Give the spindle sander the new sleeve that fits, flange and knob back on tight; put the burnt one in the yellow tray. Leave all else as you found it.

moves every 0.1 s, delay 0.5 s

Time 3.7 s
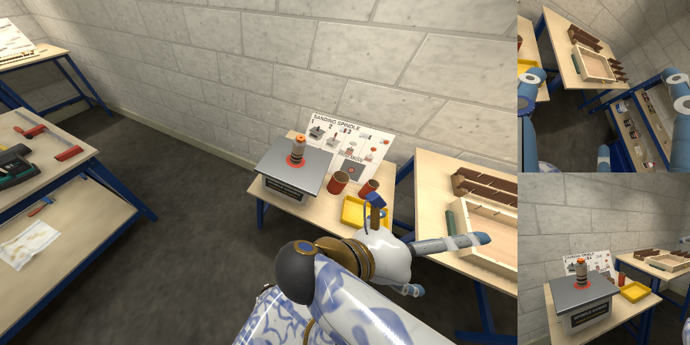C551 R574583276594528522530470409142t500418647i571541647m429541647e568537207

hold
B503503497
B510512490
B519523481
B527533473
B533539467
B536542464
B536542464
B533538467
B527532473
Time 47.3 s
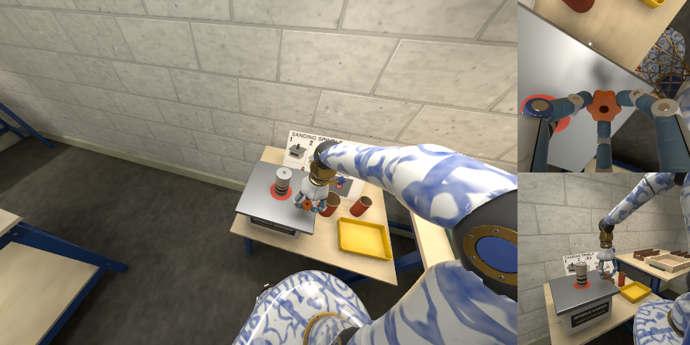C551 R545644330499600500471500404034t500475645i522513646m479513646e558537262

Rt500499500i501500500m499501500
Rt500499500i501500500m499501500
Rt500498500i502501500m499501500
Rt500494500i505503500m494503500
Rt500491501i508504500m491504500
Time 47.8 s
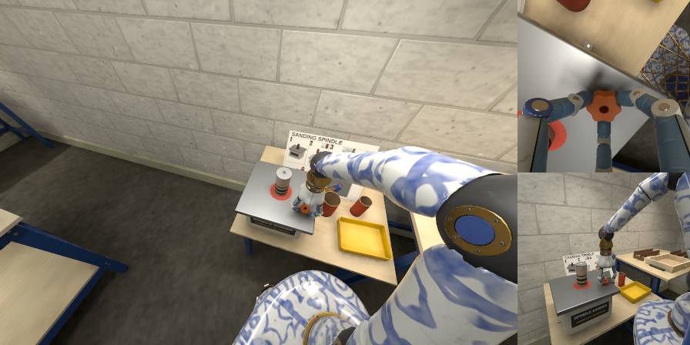C551 R545651330500600501468500405035t500475646i522513646m478513646e559538266

Rt500493501i506503500m493504500
Rt500497501m496502500
hold
hold
hold
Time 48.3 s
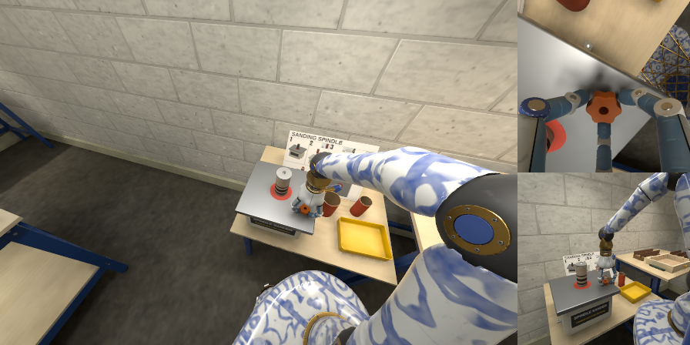C551 R545651330500600500468500405042t500471646i525515647m475515647e559539266

hold
R500501500
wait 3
R500491499t500495500i504503500m496502500
R500480499t500492500i506504500m494503500
R500468500500499500500
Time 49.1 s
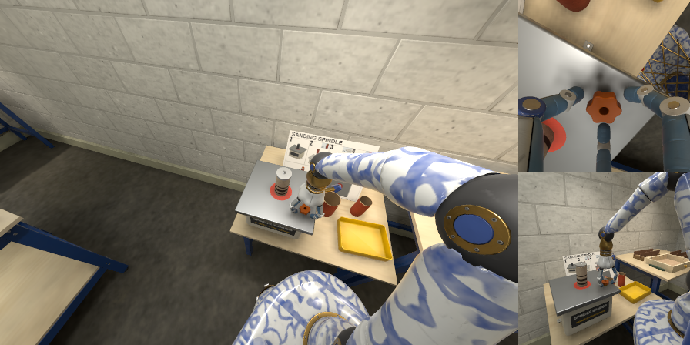C551 R545652330500600501469500405056t500465647i531518647m469518647e559539267

R500460501499497500500
R499454501499497500500
R497452503500497500500i501500500m499501500
R490454511500496500500
R483461520499495500500
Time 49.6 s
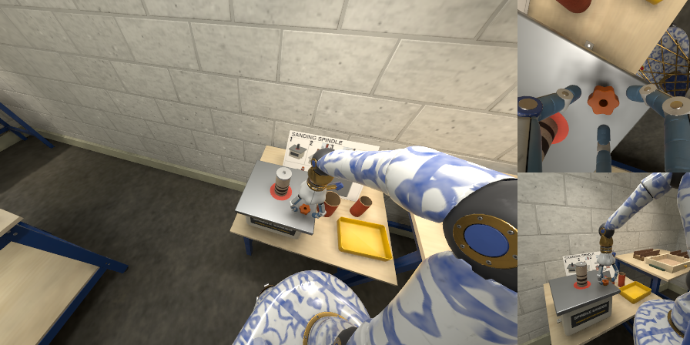C551 R545646330500600501469501405065t500459647i535520647m465520647e558537264

R475474530499496500500e498508526
R470487535499496500500
R466498537500496500500
R469506536500497500500
R478517525500497501500
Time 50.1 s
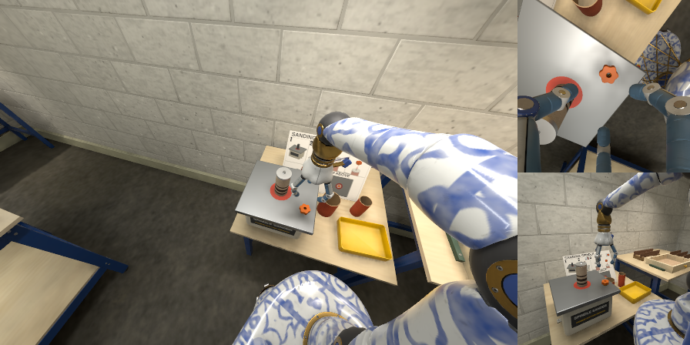C551 R542620334500600501475501403070t500457647i537521647m463521647e555534255

R489525513501497501500
R496521504
R499515501
R500508500
hold
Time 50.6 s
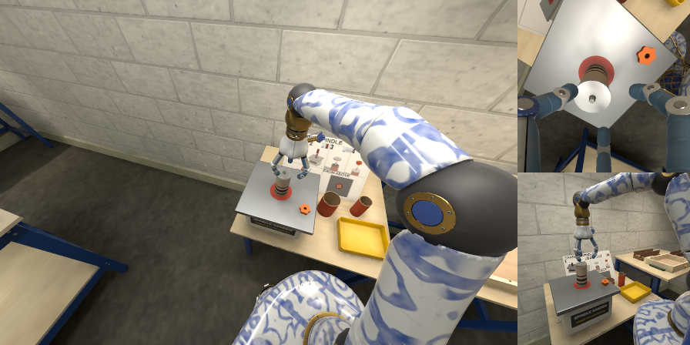C551 R526617351500600499482499402070t500457647i537521647m463522647e553542273

hold
Rt500503500i498499500m502499500
Rt500505500i496498500m504497500
Rt500505500
Rt500506500i496497500m504497500
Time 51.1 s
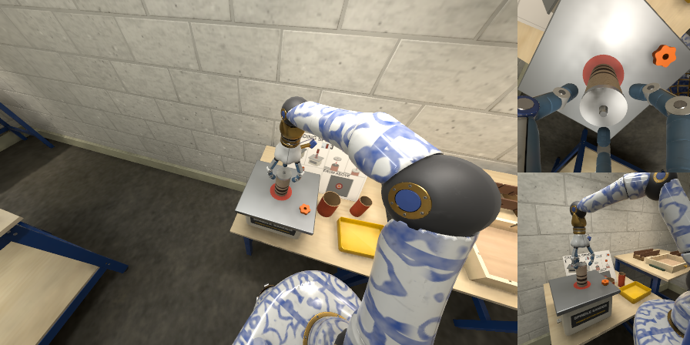C551 R525626353500600500484500401070t500457647i537521647m463522647e553545279

Rt500506500i496497500m505498500
Rt500506500i496497500m505498500
Rt500506500i496498500m505498500
Rt500501500i495498500m501500500
Rt500505499i496498499m505497499
Rt500511496i488493496m513492496
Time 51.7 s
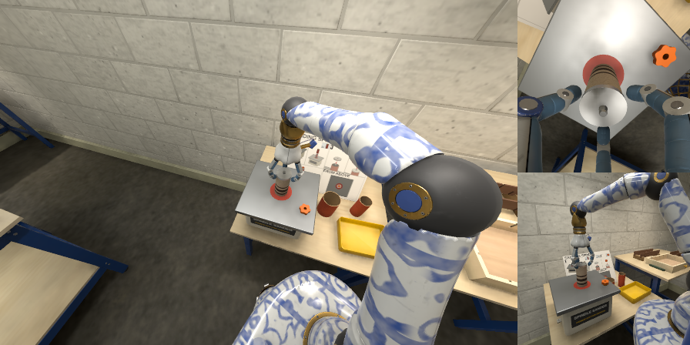C551 R525626353500600500484500401061t500462647i534519647m466519647e553545278

Rt500518494i481489492m521488492
Rt500519493i479488491m522487491
hold
hold
R500493500t500517494
R500485499
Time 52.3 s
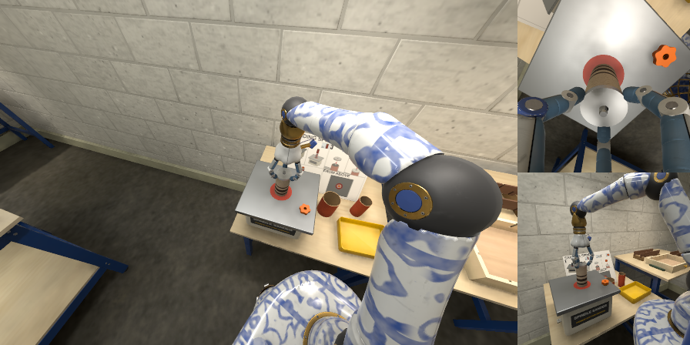C551 R525626353500600500484500401052t500466647i530517647m470518647e553545278

R501479498500501500500
R503476496500502500500
R514482484500503500500
R525490472500504500500
R530498465499504500500
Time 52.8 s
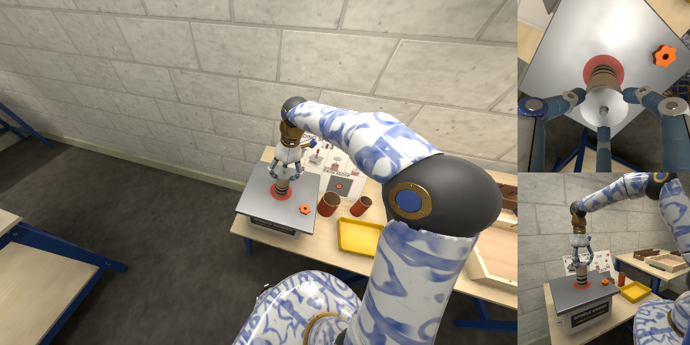C551 R525625353500600500484500401051t500468647i529517646m470517647e553545278

R531507465499504500500
R528519469499504500500
R524528473499505500500
R516536481500505499500
R509538490500504499500
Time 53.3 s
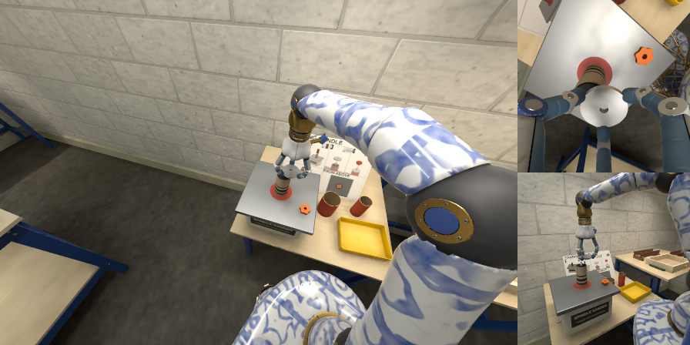C551 R531615346500600501479501402050t500468647i528517646m471517647e554539269

R504532496i481488492
R501522499500502500500
R500511499
hold
hold
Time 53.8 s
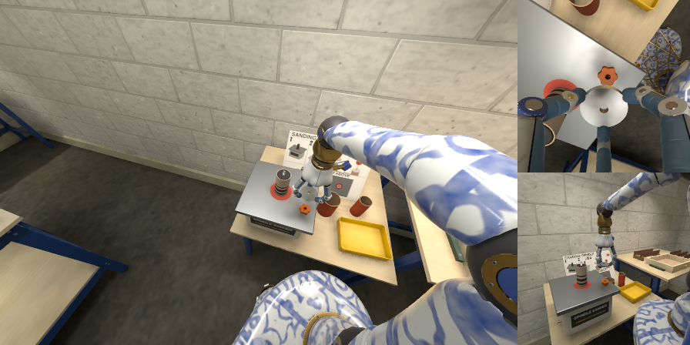C551 R544628331500600501471500404050t500468647i528517646m471517647e555534256

hold
R500509501
R500518501
R501519501
R500517500
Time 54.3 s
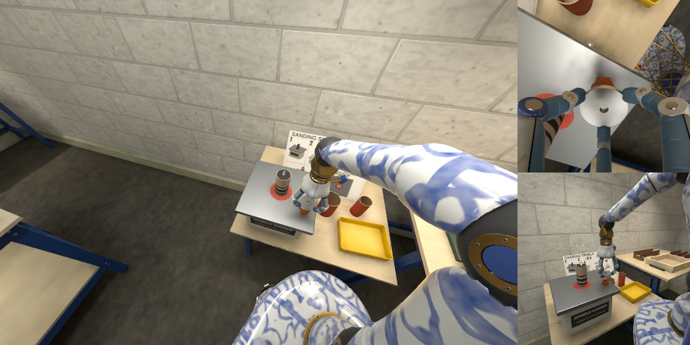C551 R546638330500600500468500405050t500468647i529516646m471517647e557536259

R500513500
R500508500t500513496i486491495m516490494
R500504499t500504499i495497499m506497499
Rt500499500i501500500m499500500
Rt500499500i501501500m499501500
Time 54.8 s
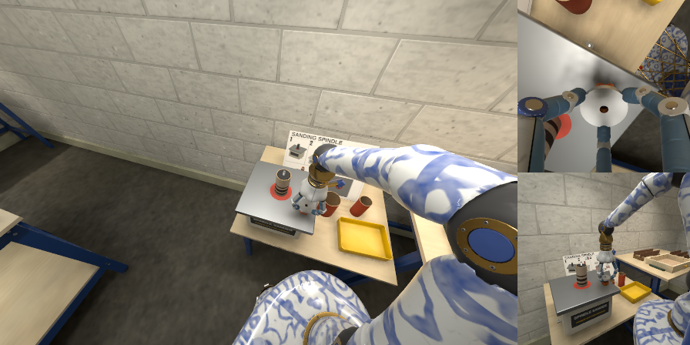C551 R546645330500600500468500405050t500468647i529516646m471517647e558537263

Rt500499500i501501500m498501500
Rt500498500i502501500m498501500
Rt500494500i505503500m495503500
Rt500490500i507504500m494504500
Rt500493500i505503500m495503500
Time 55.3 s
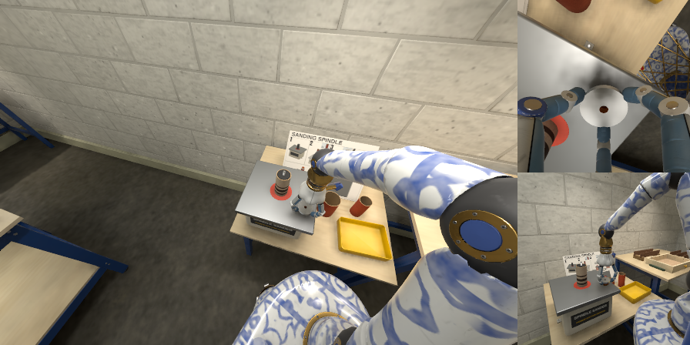C551 R546649330500600500468500405053t500466647i530517646m470518647e558538265

hold
hold
hold
R500491500t500497500i503502500m497501500
R500480500500501500500
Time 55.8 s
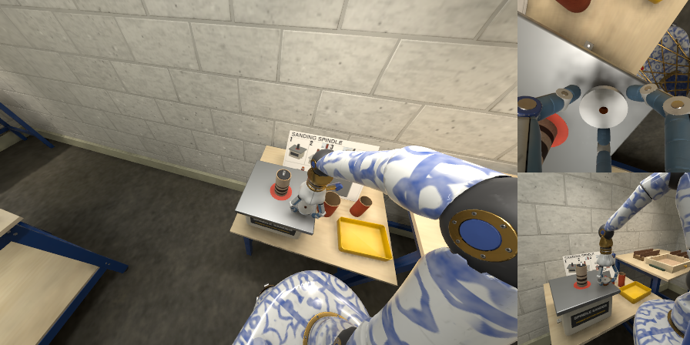C551 R546649330500600500468500405066t500458647i535520646m464521647e558538265

R500468500501503500500t500498500
R500459501502505500500m499501500
R499454501502506501500
R496452504501506501500
R489455512501507501500
R481462521502508501500
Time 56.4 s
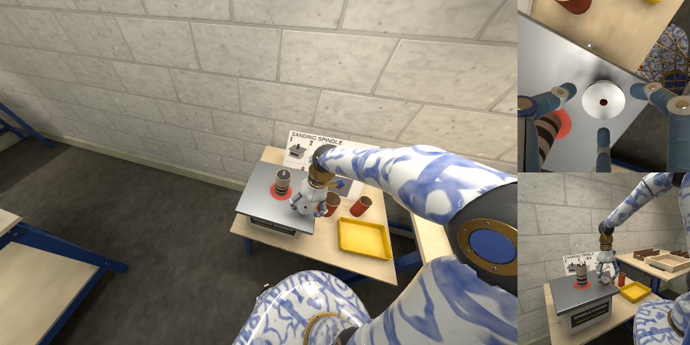C551 R546643330500600501467501406074t500454647i539522646m461522647e558537263

R473475530502508501500
R469488535502507501500
R468500536503507501500
R469510534503507501500e493513533
R479524522503507502500
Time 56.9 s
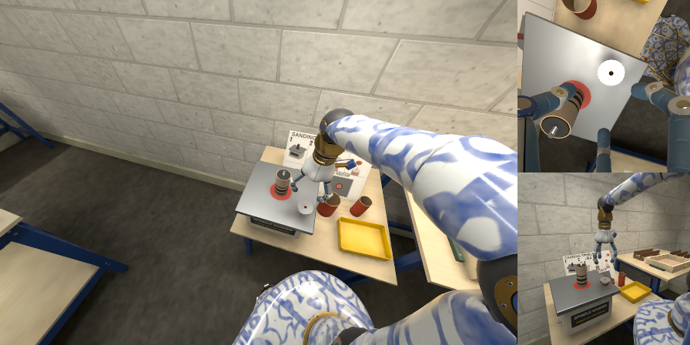C551 R542618334499600505455504411075t500454647i539523646m461523647e554533252

R491535510503506502500
R498534502
R500529500501501500500
R500525500
R500520500
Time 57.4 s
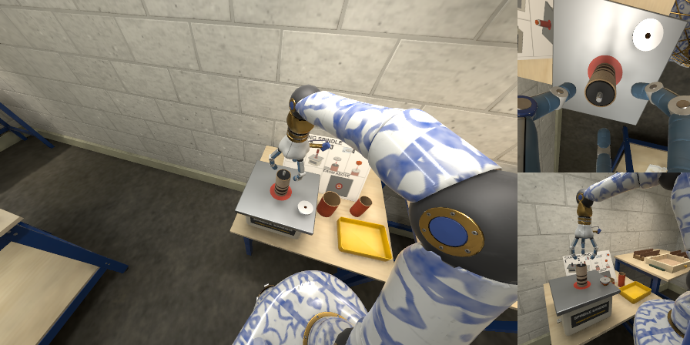C551 R526616352498600509443507418075t500454647i539523646m461523647e553539268

R500511500
hold
hold
Rt500503500i498499501m502498500
Rt500505500i496498501m504497500
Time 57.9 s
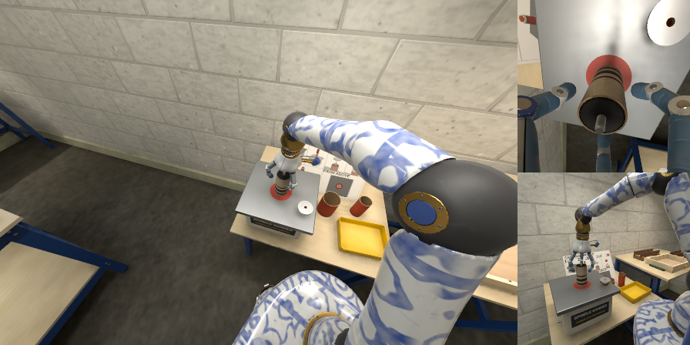C551 R524633353498599511440508421075t500454647i539523646m461523647e552542274

Rt500505500i496498500
Rt500505500i495497500m505498500
Rt500505500i495497500m505498500
Rt500505500m505498500
Rt500505500i495497500m505497500
Rt500506500i495497500m505497500
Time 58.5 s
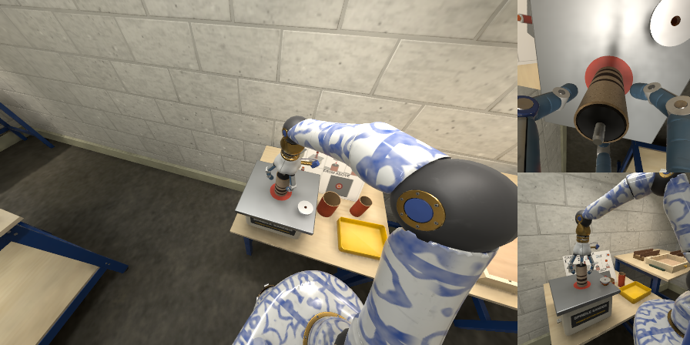C551 R524634353498599512440508421070t500457647i537522647m463521647e552542274

Rt500506500i495497500m504497500
Rt500501500i498499500m505497500
Rt500504498i495497498m505497498
Rt500510497i488493496m512493496
Rt500516495i481489493m517490493
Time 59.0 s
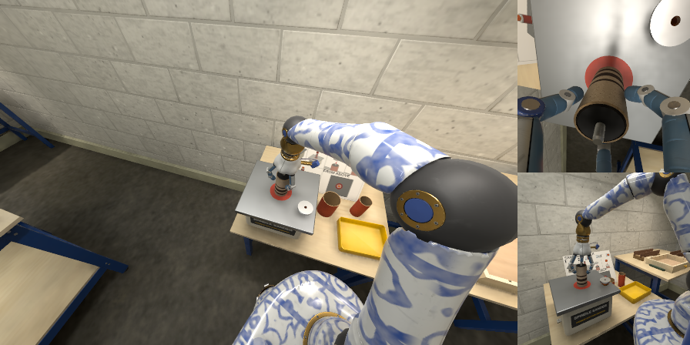C551 R524634353498599512440508421055t500465647i531518647m469518647e552542274

Ri481489493m518490493
Rt500515495
Rm518490493
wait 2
R500490499
R500478499
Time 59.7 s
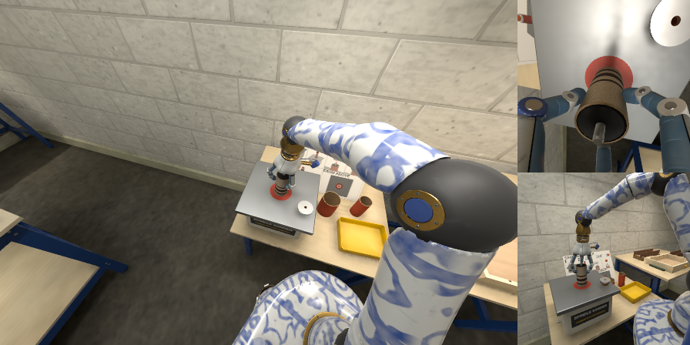C551 R524634353498599511440508421049t500468646i528517647m472516646e552542274

R500469500
R500463500
R500461500
R500461500
R500461500
R501460500500502500500
R508459497499506500500
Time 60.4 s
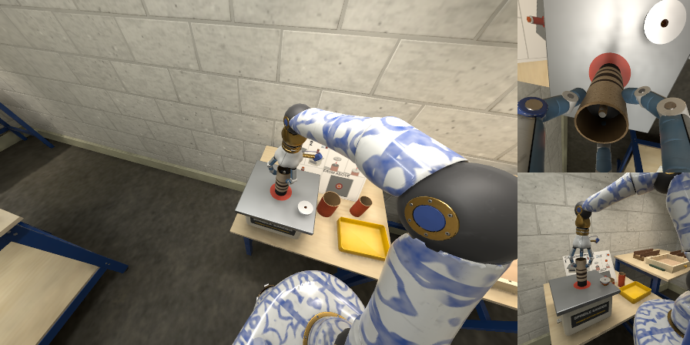C551 R524624353498599511440508421049t500468646i528516647m472516646e552541272

R518462493499509500500
R532480487499510500500
R543499481499510500500
R547509480499510500500
R547513480499509500500
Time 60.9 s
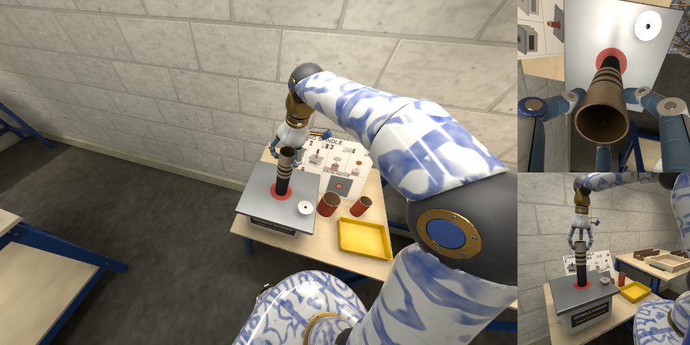C551 R525601353498599512438508422049t500468646i528517647m472516646e552539268

R546515480499508500500
R546515480500508500500i483488493
R546514480500508499500
R546514480499508499500
R547515480499509500500
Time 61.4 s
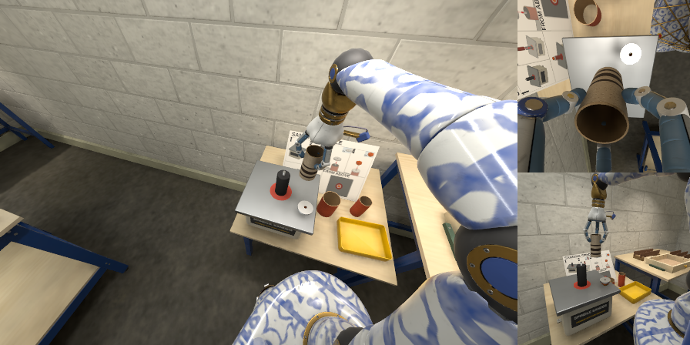C551 R546597344499599511424507435049t500468646i528517647m472516646e554535258

R547515481500509500500
R545514480500508499500
R545515480499508499500
R545518481499509499500
R544523482500509499500
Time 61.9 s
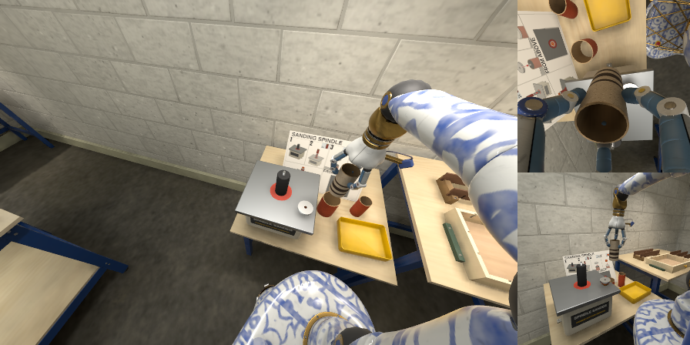C551 R572605334501599510415506448049t500468646i528516647m472516646e556533248

R538529484500509499500
R534534485500510499500
R528540488500510499500
R522545491500510499500
R514549494500510499500
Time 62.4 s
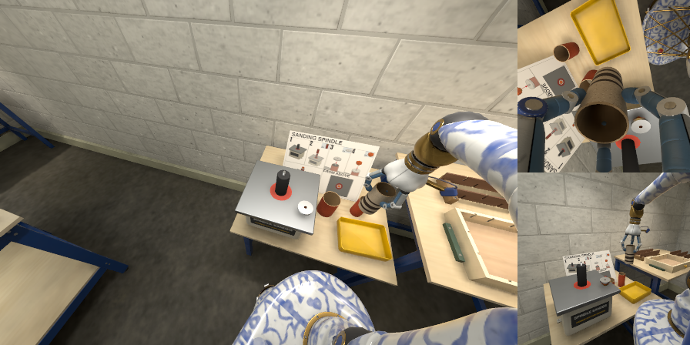C551 R598615323502600510407506463049t500468646i528516647m472516646e559533246

R508550496500509499500
R503550498500509499500
R500547500501508499500e513513523
R499537501501506499500
R499526500500504499500
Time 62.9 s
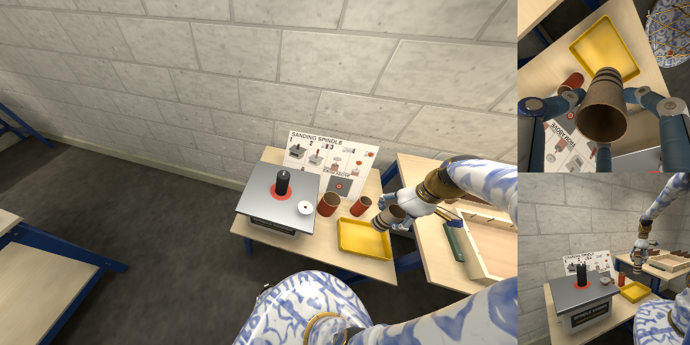C551 R615637316504600509402506481049t500468646i528516647m472517646e568535252

R499513500
hold
hold
hold
R500508500
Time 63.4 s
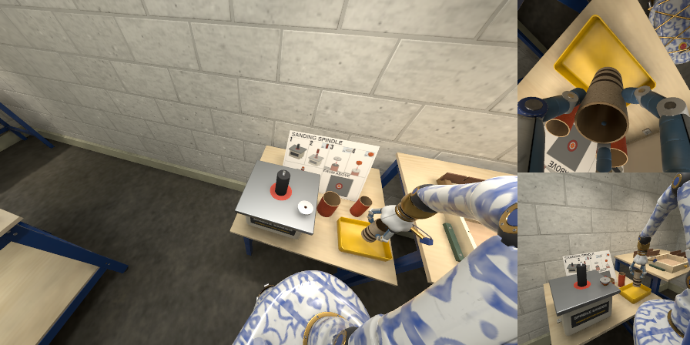C551 R616662315506599508400507495049t500468646i528516647m472517646e576541263

R500518500
R500525500
R500528500
R500522500
R500514500
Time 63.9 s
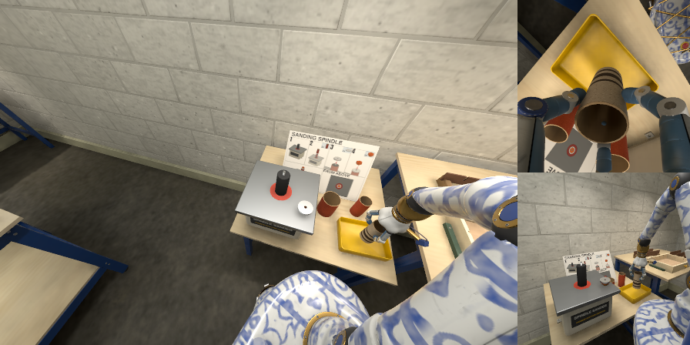C551 R616664316507599508400507496049t500468646i528516647m472517646e577542265

R500510500
R500508500t500511497i487491495m513492495
R500504500t500504499i495497499m505497499
R500501500t500499500i501500500m499500500
Rt500499500i501501500m499501500
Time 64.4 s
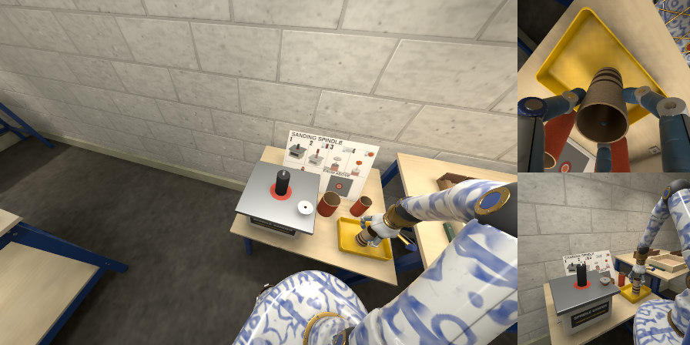C551 R616677316506599508400507496049t500468646i528516647m472517646e582548272

Rt500498500i501501500m498501500
Rt500498500i501501500m498501500
Rt500495500i505503500m495503500
Rt500490500i510505500m492505500
Ri508504500
hold
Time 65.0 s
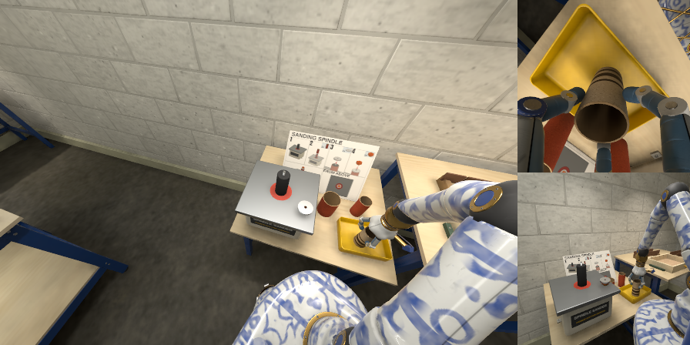C551 R616680316507599508400507496054t500465647i530518647m470518647e584550274

Rt500498500
hold
Rm499500500
hold
hold
R500491500
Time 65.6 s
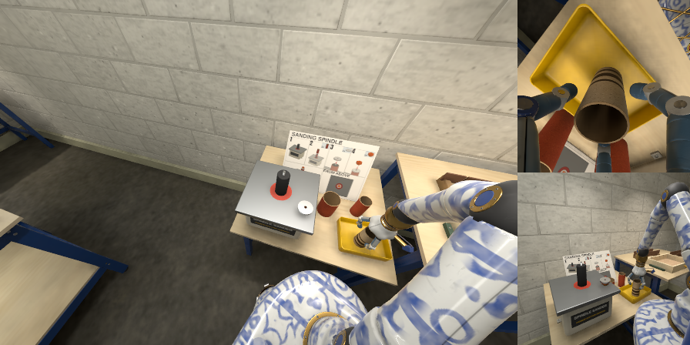C551 R616680316507599508400507496073t500455647i539522647m462522647e584550274

R500480500t500501500i499500500m501499500
R500471499
R500467501501500500500
R502463509502497499500
R505462518503495498500
R508471531504494497500
R510482542504494497500e500505512
R511492547504494497500e505512521
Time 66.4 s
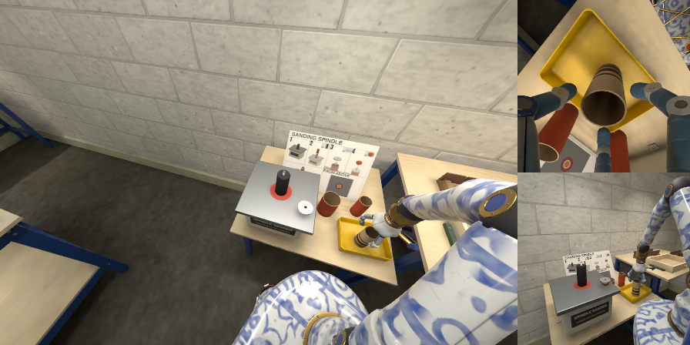C551 R616672316507599508400507496073t500455647i539522647m462522647e581546269

R511499548504494497500
R511506546504495497500
R510512541504495496500
R507516528504496496500
R503516514503497498500
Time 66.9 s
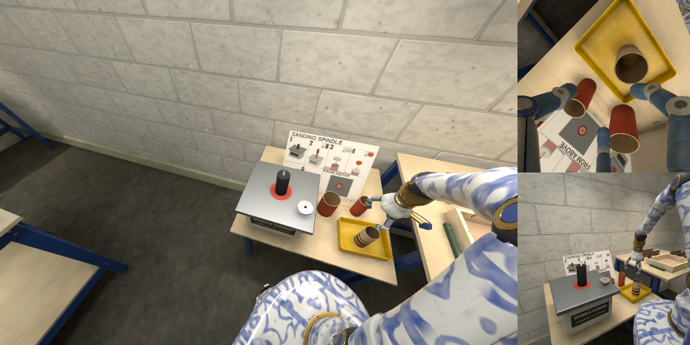C551 R619656327510598514401511489072t500456647i538522647m462522647e577543267

R501510505
R501504501
R500501500501500499500
hold
hold
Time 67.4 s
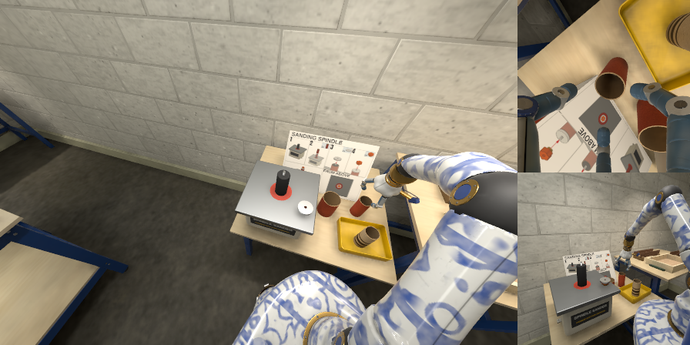C551 R624659352514597522404518479072t500456647i538522647m462522647e582552279

R500510499
R499520499
R499524499
R498524499
R499521499
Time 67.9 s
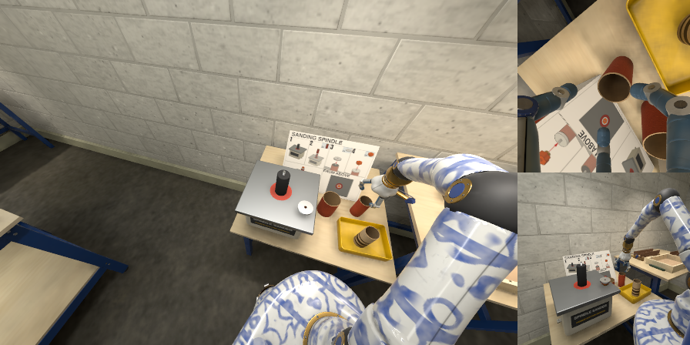C551 R625662353514596524404520478072t500456647i538522647m462522647e583554280

R500518500
R500516500
R500515499
R500508500
R500502500
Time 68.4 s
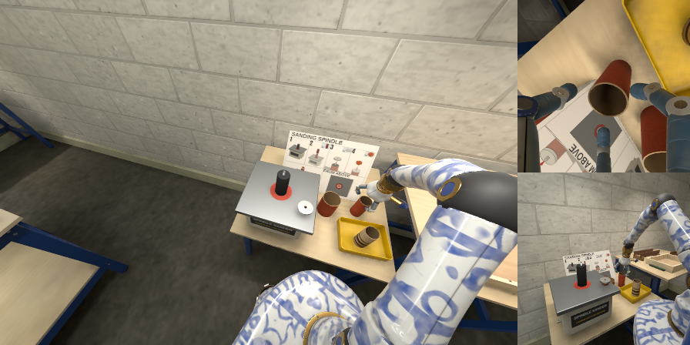C551 R624672353514596524404520478072t500456647i538522647m462522647e585558284

hold
Rt500503500i497498500m503499500
Rt500505500i495497500m504498500
Rt500505500m504498500
Rt500505500i495497500m504497500
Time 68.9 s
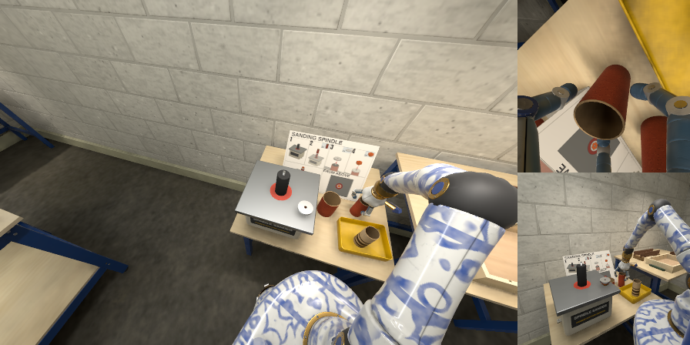C551 R624680353514596524404520478072t500456647i538522647m462522647e587562287

Rt500506500i495497500m504497500
Rt500506500i495497500m504497500
Rt500506500i495497500m505498500
Rt500501500i499499500m505498500
Rt500502499i498498499m502499499
Rt500507498i491495497m507496498
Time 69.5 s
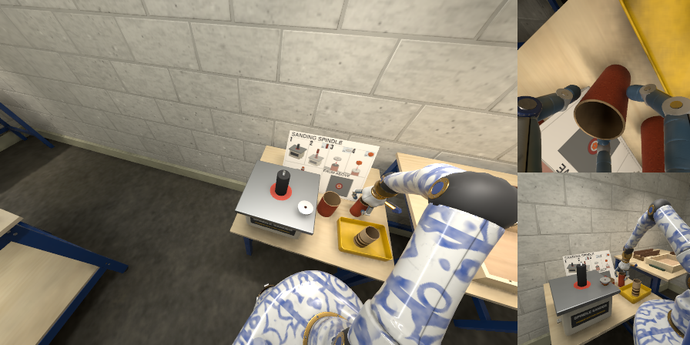C551 R624680353514596524404520478062t500461647i534519647m466520647e587562287

Rt500513496i484491494m513492495
Rt500515496i481489493m517490494
hold
Rt500513496
hold
